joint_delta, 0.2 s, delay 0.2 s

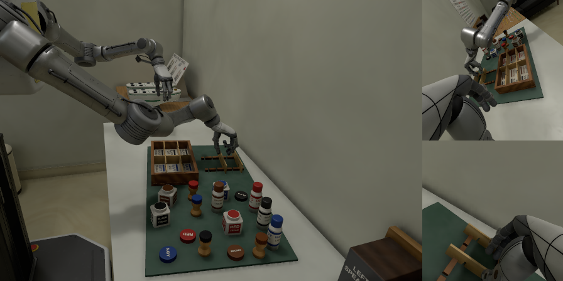R joints 50 16 -60 65 16 -65 72, 765 -60 76, 0 0 -100, 99 -15 0, 25, tips 15 30 134, 26 71 135, 7 71 135, -11 43 71. L joints 24 56 -20 111 84 -75 -33, 573 310 212, 0 0 -100, -34 94 0, 60, tips 12 -13 134, 26 -89 136, 7 -89 135, -11 -44 71. Torso joints 819. Base. Camera 310 -1050 636, 33 84 -43, 94 -34 7

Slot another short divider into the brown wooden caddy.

R494489495475490517508489t501506500i500495500m500495500r500500500 L500500500499500500499501t500500500i500500500m500500500r500500500 B500500500
